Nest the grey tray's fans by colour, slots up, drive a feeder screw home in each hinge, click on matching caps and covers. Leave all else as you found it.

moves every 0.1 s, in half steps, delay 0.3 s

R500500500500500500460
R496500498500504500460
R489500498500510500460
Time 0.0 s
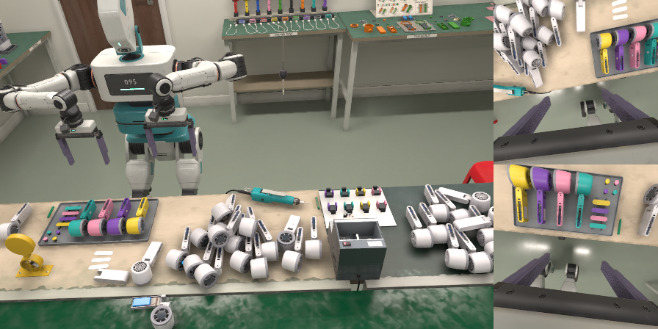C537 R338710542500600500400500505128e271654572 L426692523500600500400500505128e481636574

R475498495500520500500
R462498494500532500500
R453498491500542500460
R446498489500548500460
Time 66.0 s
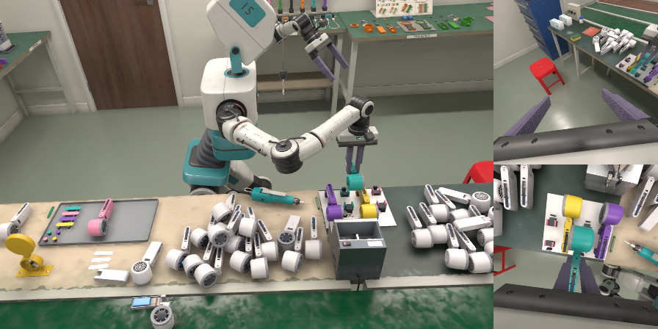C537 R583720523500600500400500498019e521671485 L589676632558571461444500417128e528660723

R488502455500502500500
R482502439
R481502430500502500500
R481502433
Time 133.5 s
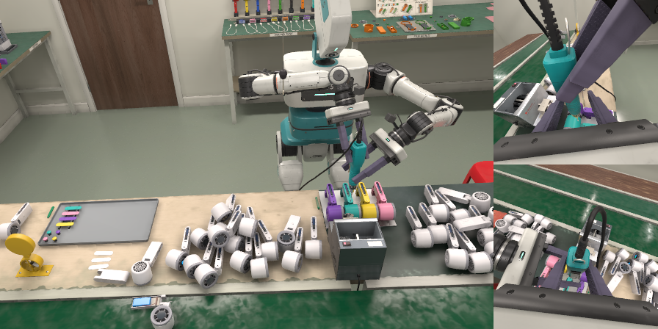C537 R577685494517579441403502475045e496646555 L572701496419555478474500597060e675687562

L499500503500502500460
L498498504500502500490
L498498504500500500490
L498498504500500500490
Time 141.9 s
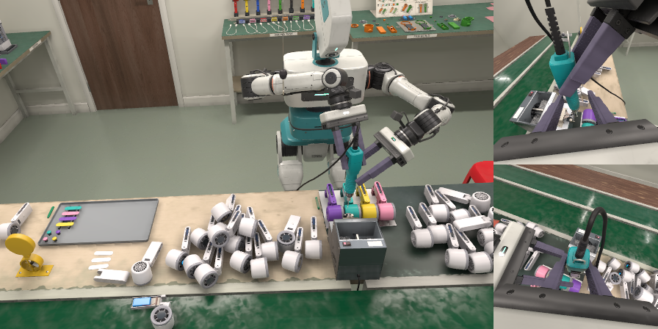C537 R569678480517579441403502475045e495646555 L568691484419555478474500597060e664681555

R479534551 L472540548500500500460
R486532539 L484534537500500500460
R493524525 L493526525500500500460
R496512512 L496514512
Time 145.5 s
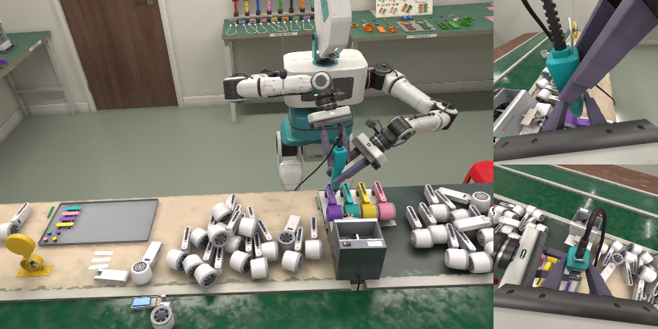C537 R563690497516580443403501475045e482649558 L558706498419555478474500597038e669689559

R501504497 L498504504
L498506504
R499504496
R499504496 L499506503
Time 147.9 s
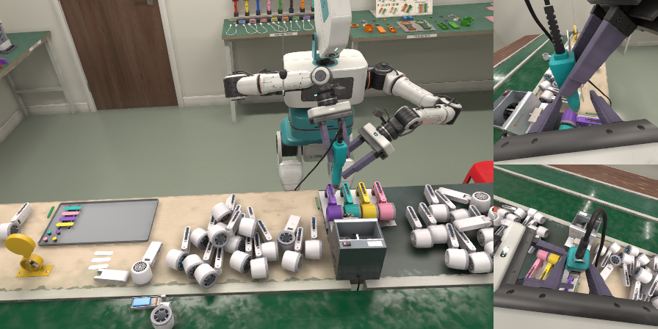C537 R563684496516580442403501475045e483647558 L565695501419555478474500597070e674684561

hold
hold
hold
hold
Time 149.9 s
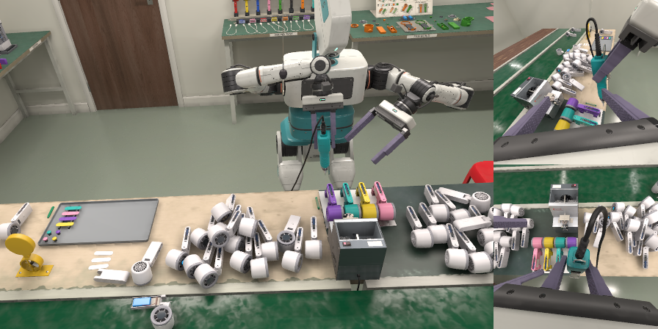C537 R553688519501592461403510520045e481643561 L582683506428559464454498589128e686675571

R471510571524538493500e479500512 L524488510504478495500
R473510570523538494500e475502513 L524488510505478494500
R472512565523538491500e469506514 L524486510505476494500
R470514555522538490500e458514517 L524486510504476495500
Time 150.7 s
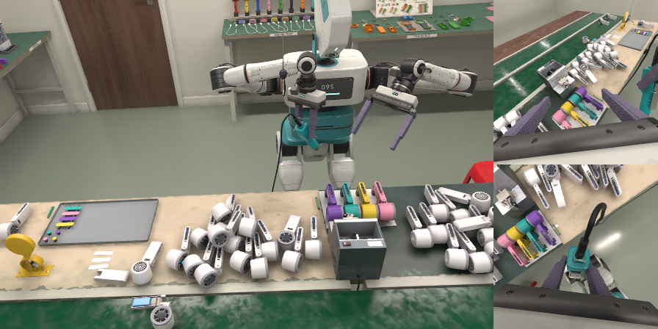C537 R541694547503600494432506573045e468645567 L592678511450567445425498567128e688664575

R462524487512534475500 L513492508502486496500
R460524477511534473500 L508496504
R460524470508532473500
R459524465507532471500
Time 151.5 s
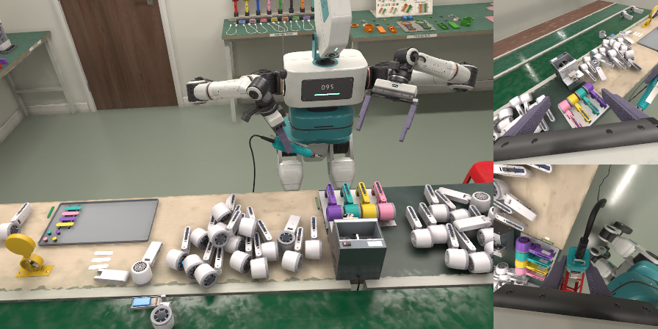C537 R524706540542591501480508598045e442666588 L597675513461570440416500554128e687660576

R458524463507532471500
R458534461506532469500
R461548457504532471500
R467566452501528473500
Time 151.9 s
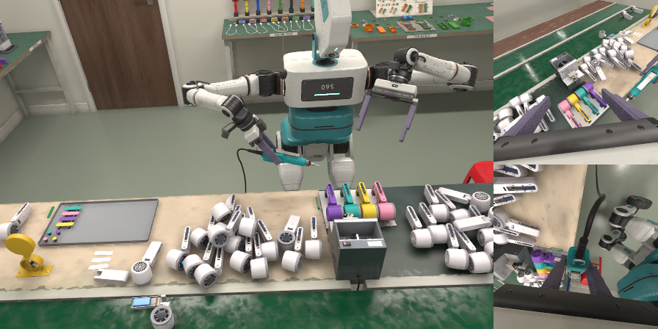C537 R515712532561579493505504600045e436673600 L597675513461570441416500554128e687660576

R474578452496522476500
R481580462495518482500
R489572474496512488500
R496560488
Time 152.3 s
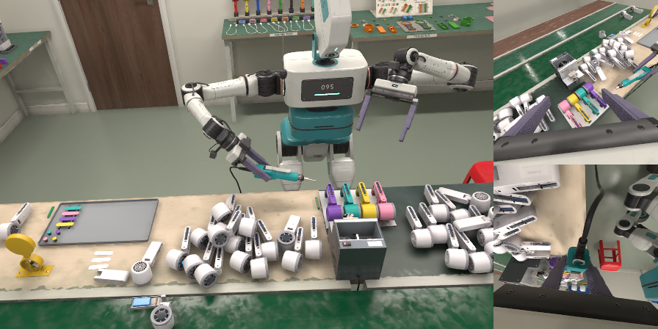C537 R508723524572567482525500597045e434677606 L597675513461570441416500554128e687660576

R501550497
R500534500
R501522502499500498525
R503510501
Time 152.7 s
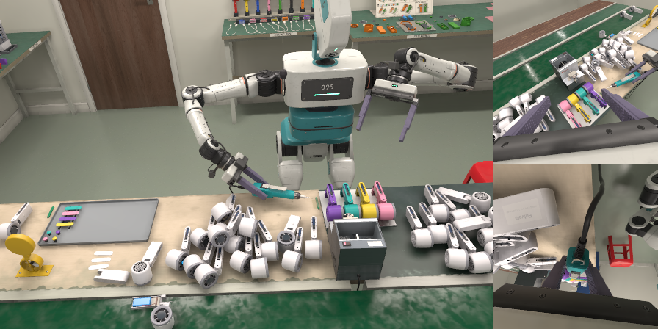C537 R506740519575561475532500595045e434681606 L597675513461570441416500554128e687660576

R501502502
hold
hold
hold
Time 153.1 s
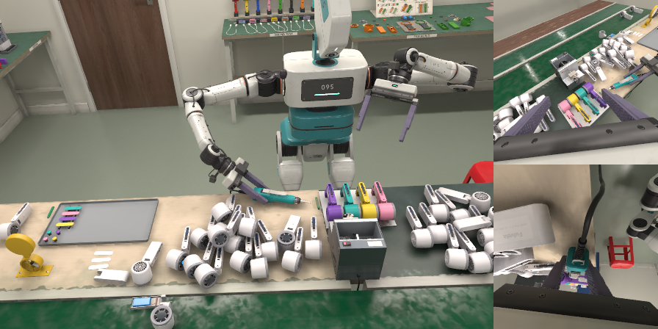C537 R506743519576560474532500595066e434682605 L597675513461570440416500554128e687660576

hold
hold
R500486500
R500470500501500502500
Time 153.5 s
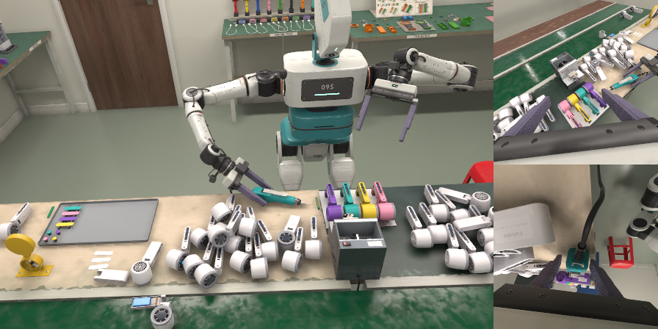C537 R506743519576560474532500595070e434682605 L597675513461570440416500554128e687660576

R498446501501500504500e496482505
R494432502502496511500e498480504
R484446501504492524500e501482484
R477472501508488536500e508484470
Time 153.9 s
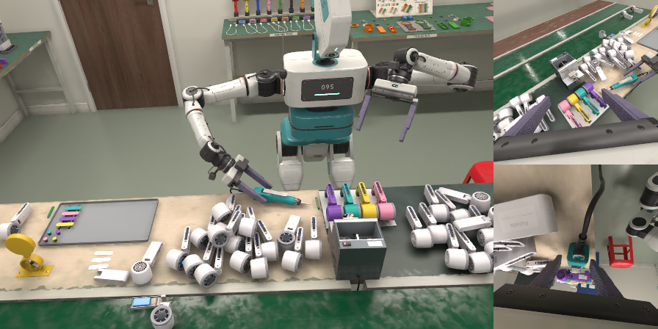C537 R506737519575561475532500595070e434680606 L597675513461570440416500554128e687660576

R471482500508486543500e513480459
R468484500507484546500e515474455
R467484501507484546500
R467482501508484548500
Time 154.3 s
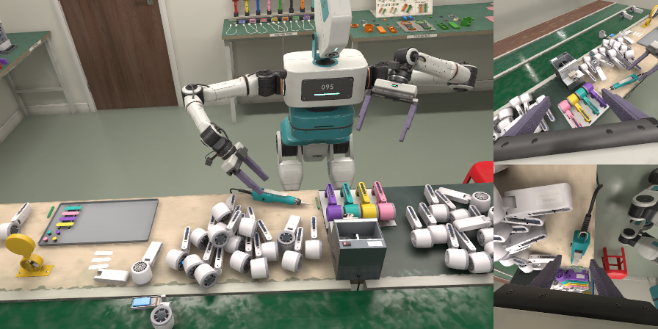C537 R501728519560578483523503597070e435676601 L597675513461570440416500554128e687660576

R464482501508484548500
R466480499507484546500
R468480500505486543500
R471482500504488538500
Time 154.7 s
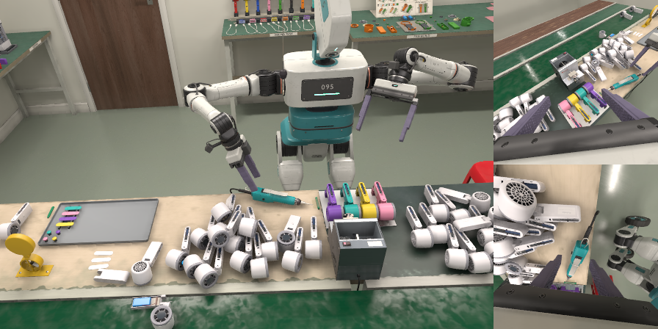C537 R494724519530595494510503599070e440670590 L597675513461570440416500554128e687660576

R478488500505492528500
R487492499504494517500
R494496499503498508500
hold
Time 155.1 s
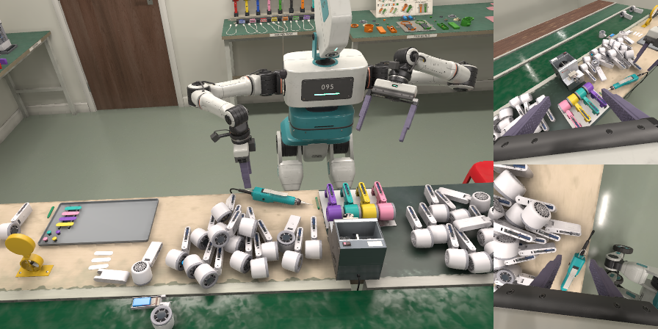C537 R487721519503600499501501600070e445665582 L597675513461570440416500554128e687660576

hold
hold
B500500502
B500500506
B500500512
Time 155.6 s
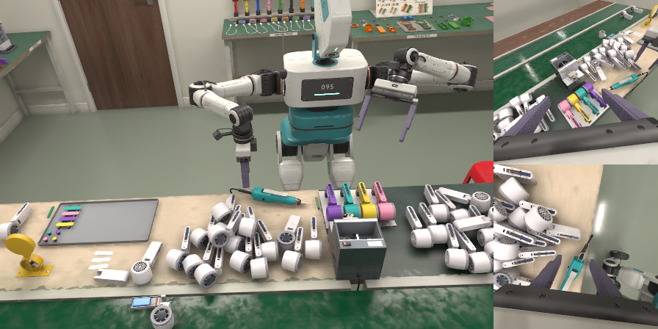C537 R487720519500600501500499600070e447664581 L597675513461570440416500554128e687660576

B500500518
B500500525
L503500501 B500500531
B500500537
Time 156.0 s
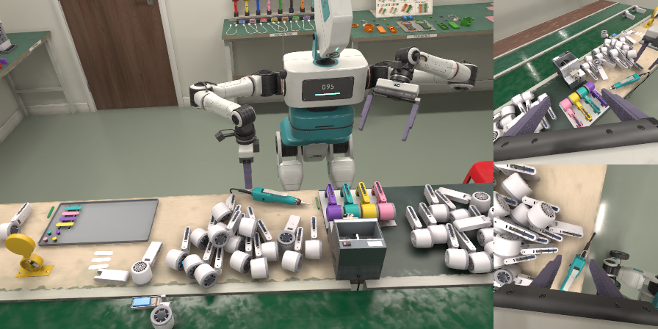C537 R491720516500600501497499600070e448664577 L601675514463570439414500551128e689660580

R503500501 B500500542
B500500548
R502500499498498501500 B500500553
L500500500500498500500 B500500558
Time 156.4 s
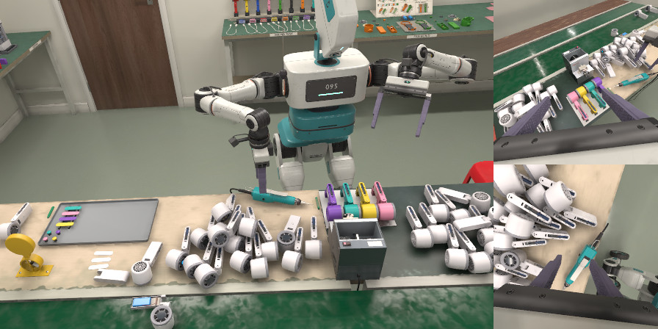C537 R502720510500600501488499599070e453664568 L613675517469570436410500543128e693660589

B500500563
L501500502 B500500567
B500500570
B500500573
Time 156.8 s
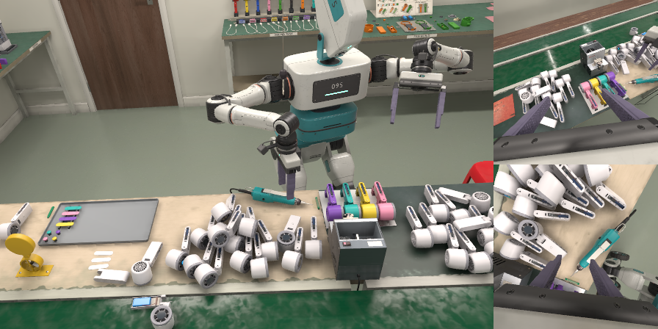C537 R528720499499600500468500595070e470664545 L635675527482570431403500525128e701660615

B500500577
B500500580
B500500582
B500500583
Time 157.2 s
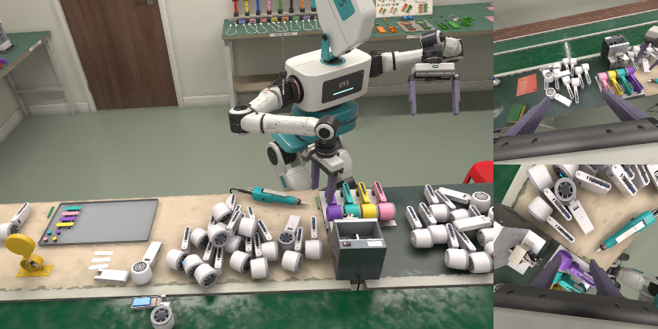C537 R560720493499600500448500585070e493664525 L658675545498570429400500502128e702660645

R501500502 B500500584
B500500584
B500500585
B500500585
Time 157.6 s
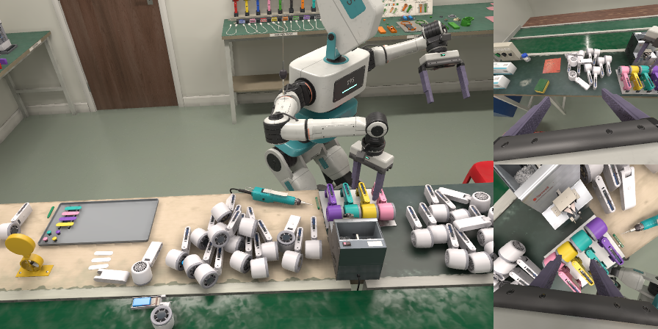C537 R596720495499600500428500570070e524664510 L678675570516570431403500477128e696660678

B500500584
B500500582
B500500580
B500500578
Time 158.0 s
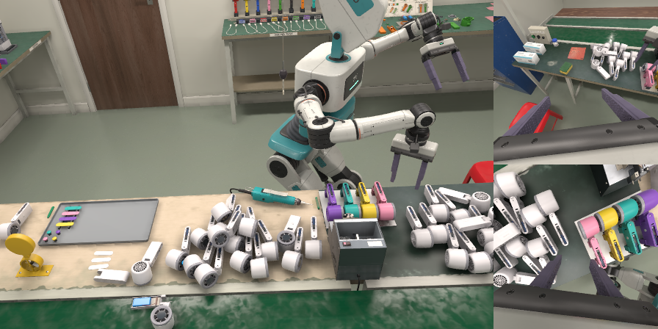C537 R627720505499600500414500552070e549664503 L690675596531570436410500456128e686660702

B500500576
B500500573
B500500569
B500500565
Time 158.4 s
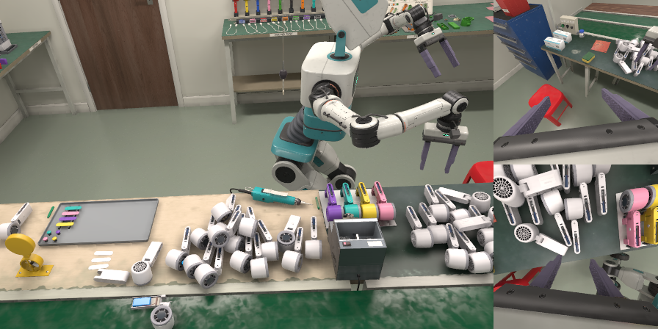C537 R661720525500600500404500527070e590664503 L697675630547570447425500434128e661660733

B500500560
R499500498 B500500556
B500500551
B500500546
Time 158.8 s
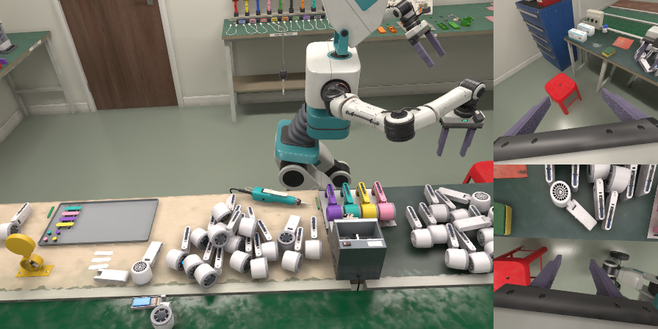C537 R679720543500600499400500509070e611664508 L696675652556570456438500421128e645660746

L501500497 B500500540
B500500534
B500500528
R501500497 B500500522
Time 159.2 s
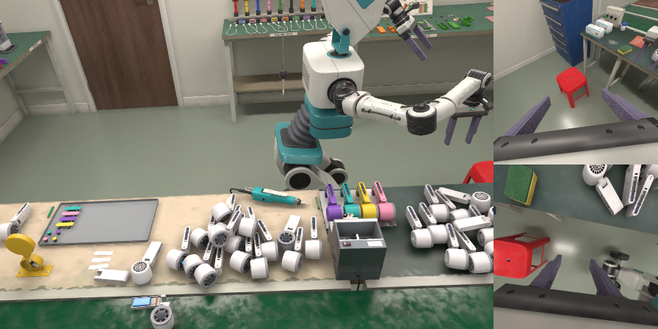C537 R692720561500600499400500494070e630664516 L693675671562570465451500413128e627660757

B500500516
R499500498 L501500497 B500500510
hold
B498500500
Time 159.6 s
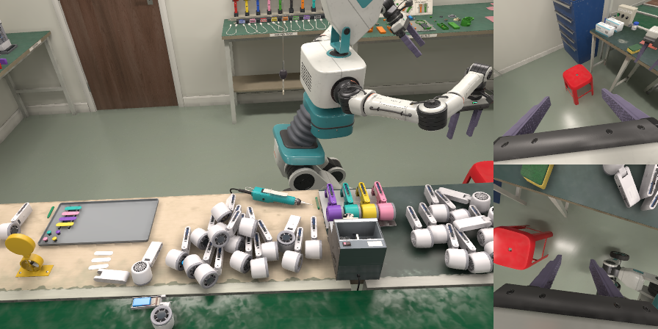C537 R698720570500600499401500486070e641664522 L690675681564570470458500409128e616660761

B495500499
B491500500
B488500500
B484500499
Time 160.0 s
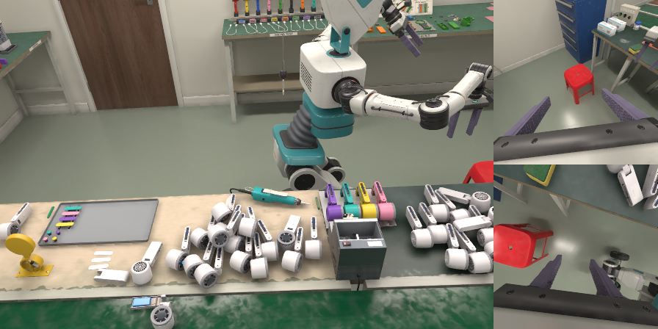C537 R697720571500600499401500485070e642664523 L688675682565570471459500409128e614659762

B481500499
B478500499
B474500499
B471500499
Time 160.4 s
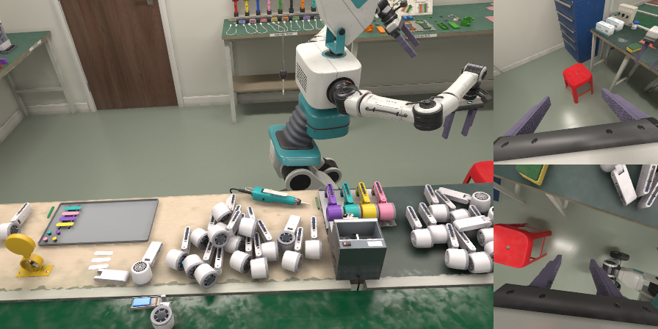C537 R691720570500600499401500485070e635664522 L682675680565570470459500409128e607659761

B468500499
B465500499
B462500498
B459500498
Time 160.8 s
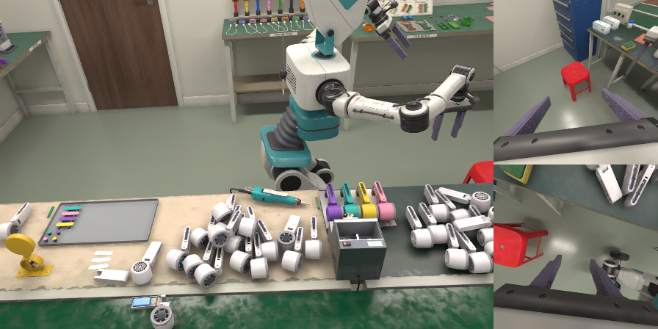C537 R678720568500600499401500486070e622664520 L670675678564570470458500409128e596659759

B456500498
B453500498
B450500498
B448500498
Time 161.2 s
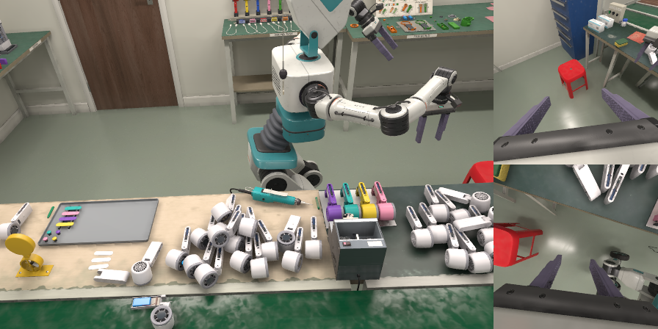C537 R660720565500600499401500486070e604664517 L653675675564570470458500409128e579659756

B445500498
B443500498
B441500498
B439500497
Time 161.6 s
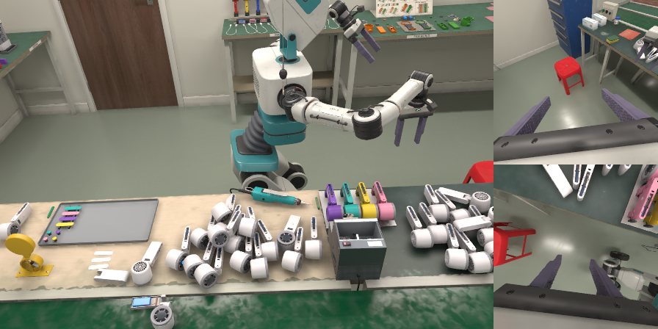C537 R641720562500600499401500487070e587664514 L633675672564570470457500410128e563659754

B437501497
B435501497
B433500497
B431500497
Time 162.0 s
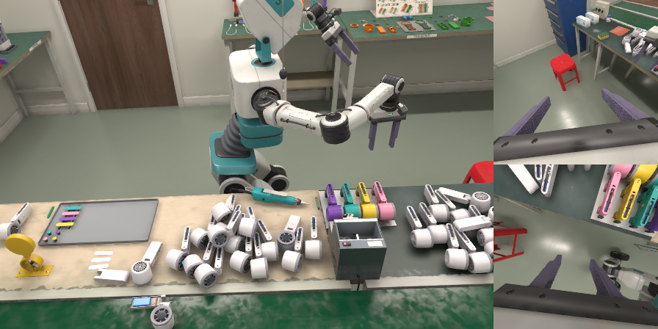C537 R611720557500600500401500488070e554664509 L604675667564570469457500410128e532659749

L500500500 B430500497
B428500497
B427500497
B426500497
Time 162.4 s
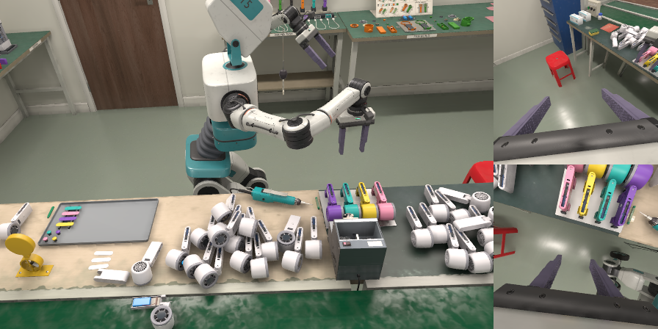C537 R584720553500600500401500489070e531664506 L579675663564570469456500410128e510659746

B426500497
B425500497
B425500497
B424501497
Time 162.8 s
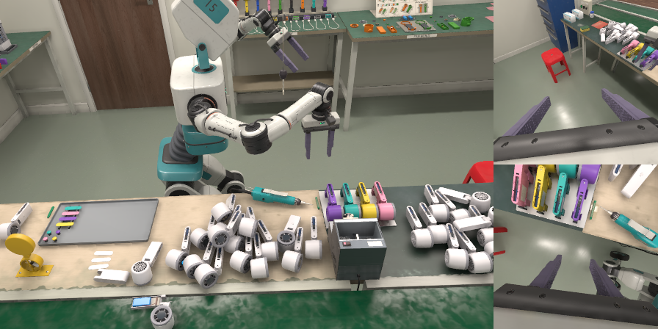C537 R547720547500600499401500490070e490664501 L543675658563570468455500411128e472660741

B424501497
B423500497
B423500497
B424500497
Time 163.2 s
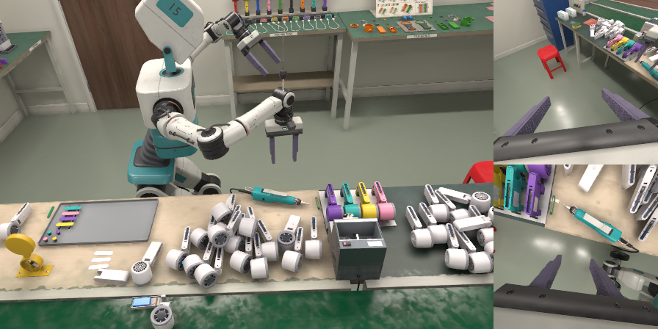C537 R514720543500600499400500490070e456664497 L511675654563570467454500411128e440660738

B425500497
B425500497
B425500496
B426501497
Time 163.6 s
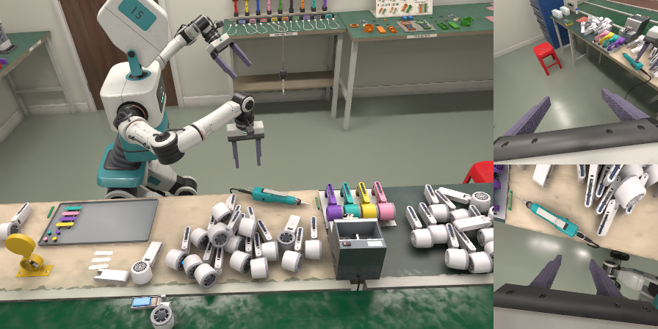C537 R480720539500600499400500491070e421664494 L478675649563570467453500412128e408659734

B428501497
B429500497
B430500497
B431500497
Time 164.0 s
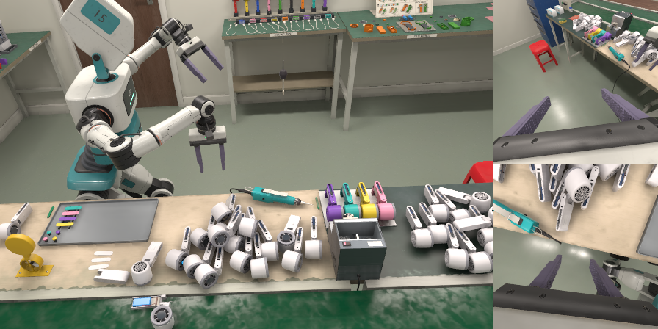C537 R447720535500600499400500492070e388664490 L446675646562570466453500412128e377659731

B433500497
B435500497
B436500498
B438500498
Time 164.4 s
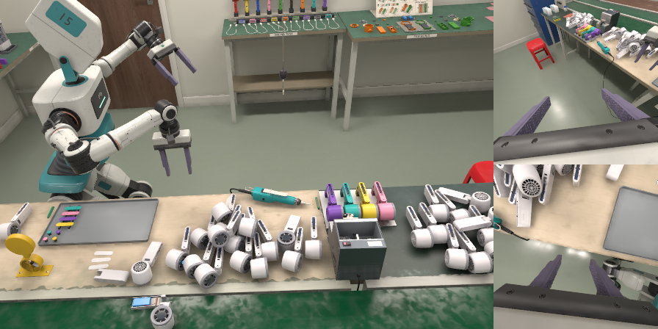C537 R420720532500600499400500493070e364664488 L420675643562570466452500412128e355659729

B441500497
B443500497
B445500498
B447500498
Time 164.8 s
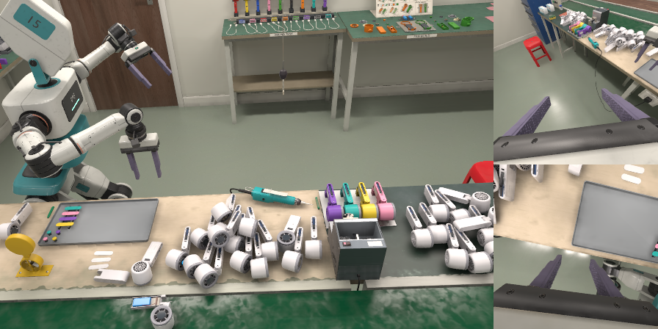C537 R392720529500600499400500494070e335664486 L392675640562570465451500413128e328659727

B450500498
B453500498
B456501498
B459501498
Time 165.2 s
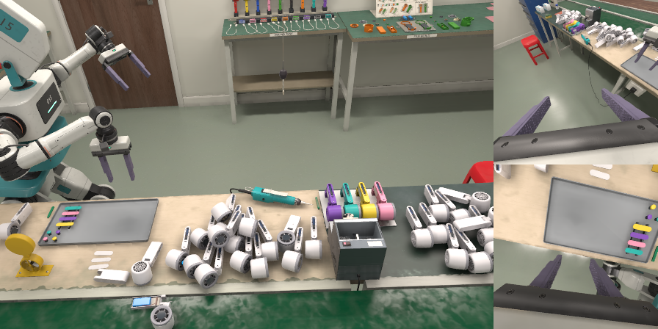C537 R365720527500600499400500495070e305664484 L366675637562570465450500413128e299659724

B462500499
B465499499
B468500499
B471500498
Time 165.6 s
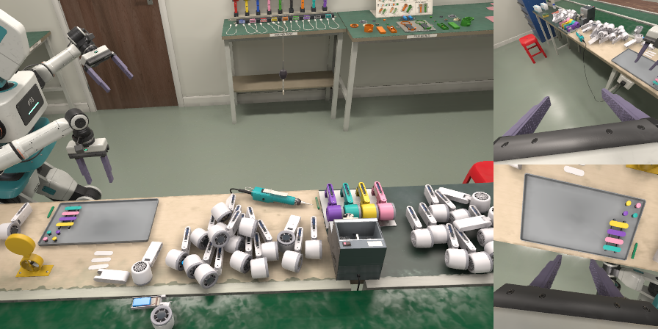C537 R346720525500600499400500495070e286664482 L348675636561570464450500413128e282659723

B474500499
B477500499
B481500499
B484500499
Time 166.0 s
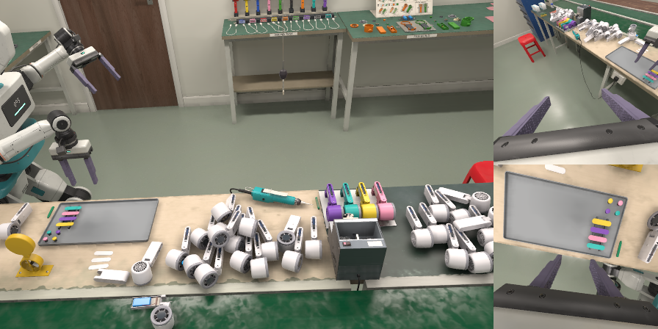C537 R334720524500600499400500496070e275664482 L337675635561570464450500414128e272659722

B487500500
B491500500
B495500500
R502500499
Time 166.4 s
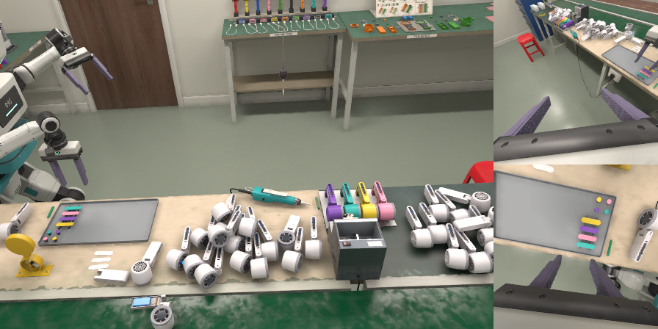C537 R325720524500600499400500496070e265664481 L328675634561570464450500414128e262659722

hold
hold
hold
hold
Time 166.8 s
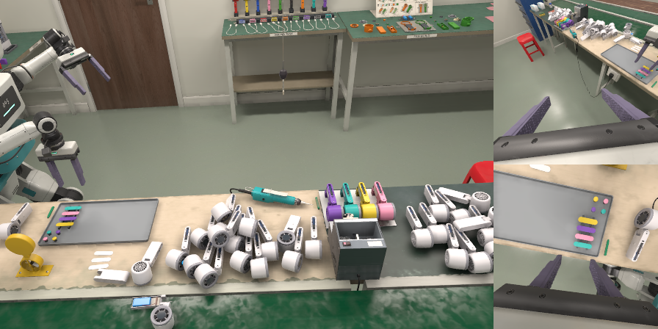C537 R324720524500600499400500496070e264664481 L327675634561570464450500414128e261659722

R497506485500500500460
R493512466500502500460
R487522439500502500460
R483530419500502500500
R481536406500504500500
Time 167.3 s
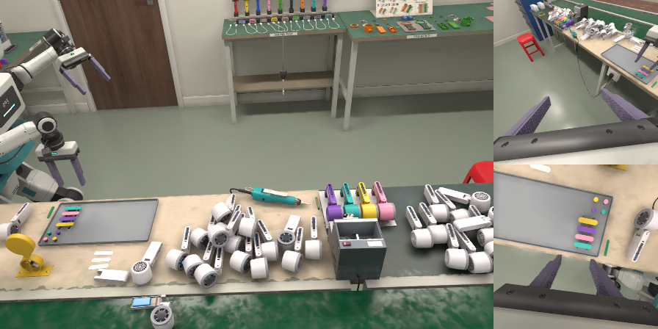C537 R324721521500600499400500496070e262665479 L327675634561570464449500414128e261659722

R480538404500504500473
R480536404
R481532409498502501500
R487524431
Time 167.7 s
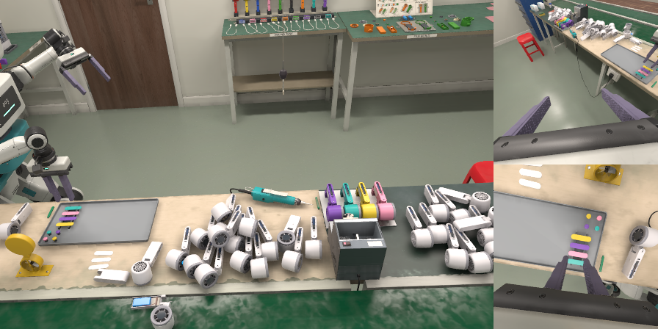C537 R320728504500600500400500498030e251670472 L327675634561570464449500414128e261660722

R492516457500502500500
R495508479
hold
hold
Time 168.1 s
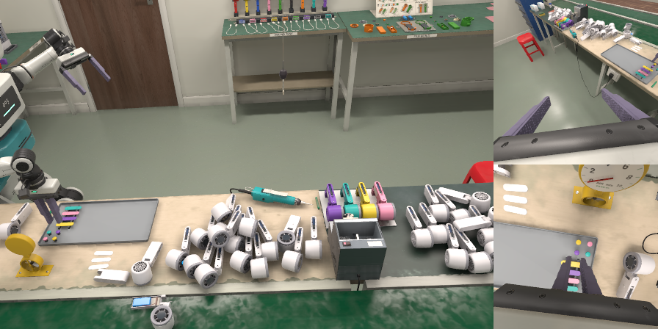C537 R317734487500600500400500500022e244673469 L327675634561570464449500414128e261660722

hold
hold
hold
hold
